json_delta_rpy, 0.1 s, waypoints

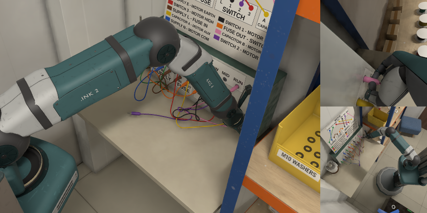R 590 -457 872, 81 5 -59, -39 -71 -59, 0, tips 18 36 105, 18 57 108, 7 45 63. Base. Camera -256 -394 1717, 69 19 -70, 28 -96 1

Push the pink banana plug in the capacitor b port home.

{"arm": {"position": {"x": 1.8, "y": 0.0, "z": 1.0}, "rotation": {"roll": 0.1, "pitch": 0.1, "yaw": 0.1}, "grip": 0.04, "thumb": {"thumb_x": 0.0, "thumb_y": -4.0, "thumb_z": 1.0}, "index": {"index_x": 0.0, "index_y": 3.1, "index_z": 0.1}, "middle": {"middle_x": 0.0, "middle_y": 0.1, "middle_z": 0.0}}, "base": {"forward": -0.1, "left": 0.0, "turn_left": 0.0}}
